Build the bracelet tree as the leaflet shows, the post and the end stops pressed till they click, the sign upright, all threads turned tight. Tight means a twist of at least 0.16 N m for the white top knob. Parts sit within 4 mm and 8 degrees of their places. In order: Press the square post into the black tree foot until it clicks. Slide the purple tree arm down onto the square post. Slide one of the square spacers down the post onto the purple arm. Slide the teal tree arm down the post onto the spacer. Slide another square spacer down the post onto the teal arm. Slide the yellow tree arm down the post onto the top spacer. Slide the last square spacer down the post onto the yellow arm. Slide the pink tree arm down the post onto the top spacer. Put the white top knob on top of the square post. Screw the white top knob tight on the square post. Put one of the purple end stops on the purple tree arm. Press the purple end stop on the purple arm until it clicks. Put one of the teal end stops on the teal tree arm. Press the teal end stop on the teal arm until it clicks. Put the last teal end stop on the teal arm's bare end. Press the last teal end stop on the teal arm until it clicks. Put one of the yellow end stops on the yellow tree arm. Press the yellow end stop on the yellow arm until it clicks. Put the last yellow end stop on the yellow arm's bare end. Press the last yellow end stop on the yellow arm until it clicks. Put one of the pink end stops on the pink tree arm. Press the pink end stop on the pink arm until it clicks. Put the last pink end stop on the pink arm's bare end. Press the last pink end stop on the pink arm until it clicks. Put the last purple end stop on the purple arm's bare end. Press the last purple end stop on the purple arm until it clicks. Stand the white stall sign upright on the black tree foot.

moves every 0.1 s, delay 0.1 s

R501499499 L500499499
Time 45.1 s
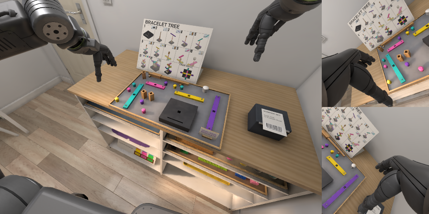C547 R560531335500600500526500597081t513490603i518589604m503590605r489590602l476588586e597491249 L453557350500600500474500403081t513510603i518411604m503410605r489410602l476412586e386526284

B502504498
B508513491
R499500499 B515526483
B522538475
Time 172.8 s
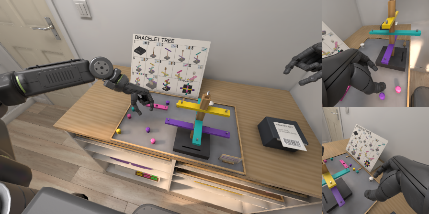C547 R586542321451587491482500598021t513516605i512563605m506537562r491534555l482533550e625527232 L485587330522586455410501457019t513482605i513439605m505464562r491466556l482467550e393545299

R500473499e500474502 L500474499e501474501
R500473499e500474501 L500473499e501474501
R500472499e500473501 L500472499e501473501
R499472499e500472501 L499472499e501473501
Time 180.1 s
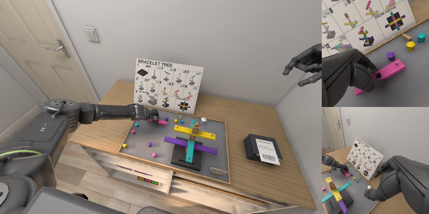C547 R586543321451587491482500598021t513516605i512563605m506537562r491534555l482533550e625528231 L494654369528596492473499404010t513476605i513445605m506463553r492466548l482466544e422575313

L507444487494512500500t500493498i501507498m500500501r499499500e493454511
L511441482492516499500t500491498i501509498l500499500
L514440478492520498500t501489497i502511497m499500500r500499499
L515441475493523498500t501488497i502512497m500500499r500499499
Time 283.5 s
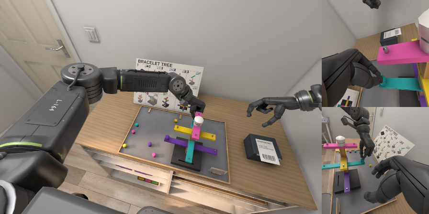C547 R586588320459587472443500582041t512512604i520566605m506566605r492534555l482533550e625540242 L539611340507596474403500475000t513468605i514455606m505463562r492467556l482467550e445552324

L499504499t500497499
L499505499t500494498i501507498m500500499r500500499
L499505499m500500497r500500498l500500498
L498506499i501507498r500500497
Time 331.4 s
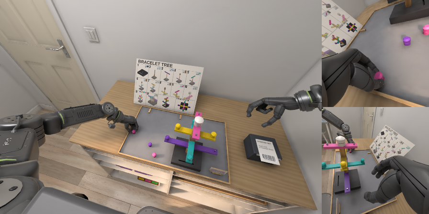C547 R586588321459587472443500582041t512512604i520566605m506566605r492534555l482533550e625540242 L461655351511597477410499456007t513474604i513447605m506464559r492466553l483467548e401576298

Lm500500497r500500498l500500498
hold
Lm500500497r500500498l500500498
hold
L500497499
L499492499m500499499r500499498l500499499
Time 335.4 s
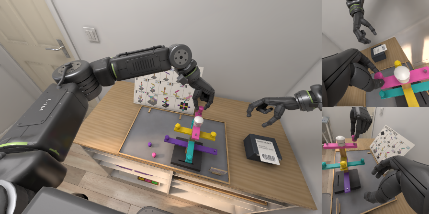C547 R586588320459587472443500582041t512512604i520566605m506566605r492534555l482533550e625540242 L537583331500597475400500501007t513475604i513447605m506463553r491465547l482465543e442550324

hold
L498499500
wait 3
L499500498500500501500
L499501498
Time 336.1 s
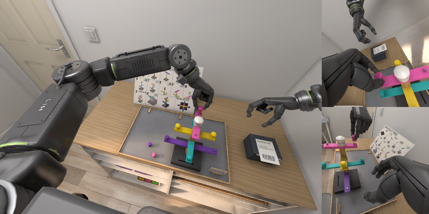C547 R586588320459587472443500582041t512512604i520566605m506566605r492534555l482533550e625540242 L536583331500597475400500501007t513475604i513447605m506463553r491465547l482465543e442550323

L499503498
L499504498500500502500
L499505498
L498505498
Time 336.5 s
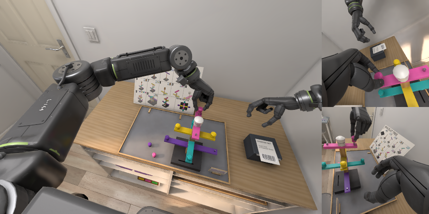C547 R586588320459587472443500582041t512512604i520566605m506566605r492534555l482533550e625540242 L536585330497597474400498501007t513475604i513447605m506463553r491465547l482465543e443550324

L498505499
L498505499e500499500
L499504499
L499503499
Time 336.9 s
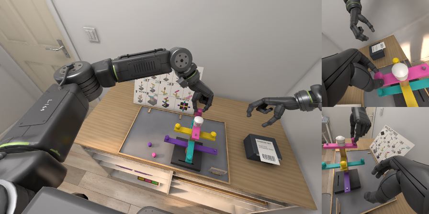C547 R586588320459587472443500582041t512512604i520566605m506566605r492534555l482533550e625540242 L536587330497597474400497501007t513475604i513447605m506463553r491465547l482465543e443550324

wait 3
Lt501492498i501507498r500499500
L498499499t500497499i500502499
L498498499t500501500i500499500r500501500
L499496499t500502500i500499500r500501500
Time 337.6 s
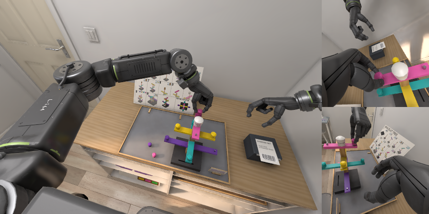C547 R586588320459587472443500582041t512512604i520566605m506566605r492534555l482533550e625540242 L536587330497597474400497501008t513475604i513446605m506463553r491464547l482465543e443550324

L499494499t500502500i500499500
L500493499t500502500i500498500
L500492499t500497500i500502500m499501509r500501508l501502507
L500492500t500495500i500504500
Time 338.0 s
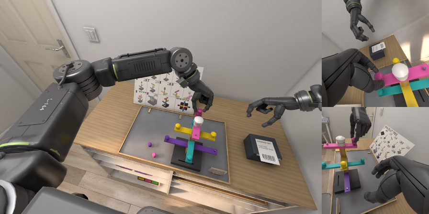C547 R586588320459587472443500582041t512512604i520566605m506566605r492534555l482533550e625540242 L537586330497597475400497501011t513477604i513444605m506463553r491465547l482465543e443549324

L499492500t500495500
L499494500t500495500i501505500l500500502
Lt500496500i501505500r500500501
Lt500496500m500500501
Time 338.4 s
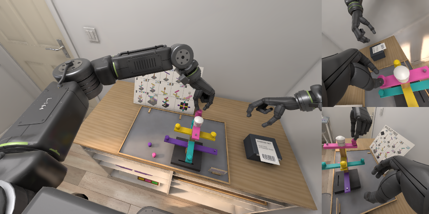C547 R586588320459587472443500582041t512512604i520566605m506566605r492534555l482533550e625540242 L537584331497597475400497501004t513472605i513448605m505464562r492466555l482467550e443548324

L498500499t500496500i500505500
L498502499t500495500i500504500
L498504499t500495500i501505500
L499505499t500498499i501502499
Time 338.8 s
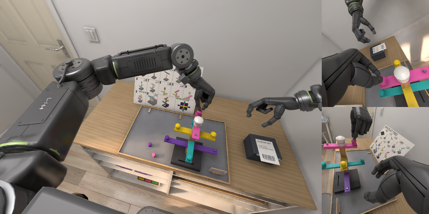C547 R586588320459587472443500582041t512512604i520566605m506566605r492534555l482533550e625540242 L537584331497597475400497501000t513467605i514454606m505464563r492466555l482467550e443548324

L499505499t500493498i501508498m500500499r500500499l500500499
L499505499t500494498m500500497r500500497l500500498
L499507499t500491497i501509497
L499508499t501491497m500500497l501500498
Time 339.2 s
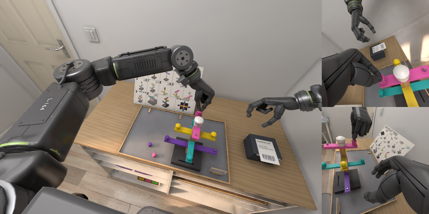C547 R586588321459587472443500582041t512512604i520566605m506566605r492534555l482533550e625540242 L537585331497597475400497501000t513466605i514456606m505464561r492466554l482467549e444549324

L499500500m500500497r500500498l501500498
L499499499
Lm500500498r500499498
Lm500499498l500499499
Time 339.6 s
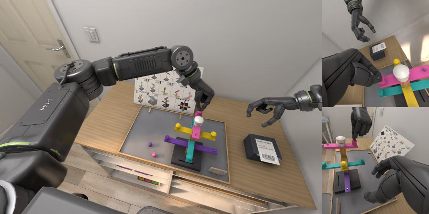C547 R586588321459587472443500582041t512512604i520566605m506566605r492534555l482533550e625540242 L537585331497597475400497501000t513466605i514457605m505464558r492466552l483467547e444549324

hold
Lr500499499l500499499
L499500499
L500498500
L501495501
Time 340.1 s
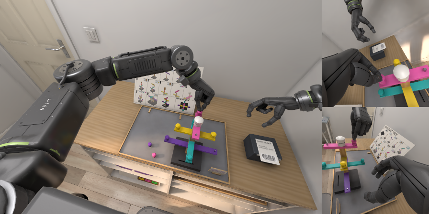C547 R586588320459587472443500582041t512512604i520566605m506566605r492534555l482533550e625540242 L537585331497597474400497501000t512466605i514457605m505463556r492465550l482466545e444549324

L495489504499499498500
L484482506498498496500t501491497
L467485503496497493500t501494498i501505498m500500501
L451495498494495490500t501504500i500495500m500501503r500500502l501501502
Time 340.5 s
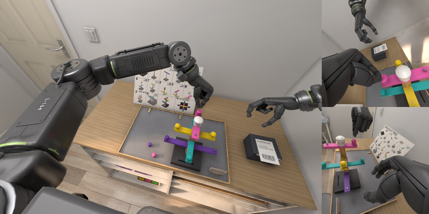C547 R585588320459587472443500582041t512512604i520566605m506566605r492534555l482533550e625540242 L535581332500596473400500500000t512465605i514457605m505463556r492465550l482466545e442549324

L438509491492494488500t500514500i499485500m500500505r500500503l500501503e432522481
L432521485491494487500t500516500i499483500m500500505l500500503e424526471
L433531480491495488500m500500502l500500502e427527464
L437541476493496490500i499494500m500500502r500500502e434527459
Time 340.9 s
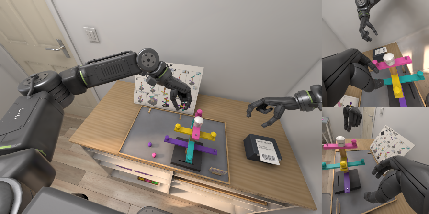C547 R586588320459587472443500582041t512512604i520566605m506566605r492534555l482533550e625540242 L516584329515593466401513493013t513478605i513443605m505463561r492465553l482466548e422555318

L445549474495497493500l500500501e446522460
L453556473l500500501
L460561472499501501500r500501501
L466564473502503505500l500501501
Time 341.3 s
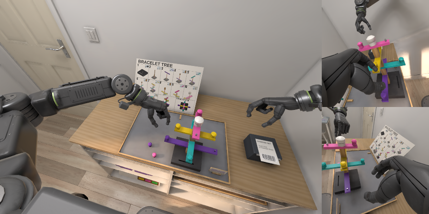C547 R586588321459587472443500582041t512512604i520566605m506566605r492534555l482533550e625540242 L499600321523590462403520488018t513482604i513439605m505463562r492465554l482467549e402562305

L474568479506506509500
L484572488509509513500
L495572499510510514500e520519512
L503568509510509513500
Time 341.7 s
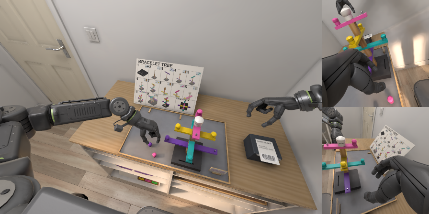C547 R586588321459587472443500582041t512512604i520566605m506566605r492534555l482533550e625540242 L491623316512594467401511496018t513482604i513439605m505463562r492466555l482467550e397568299

L507556512507506510500
L506541510505503506500
L504525506
hold
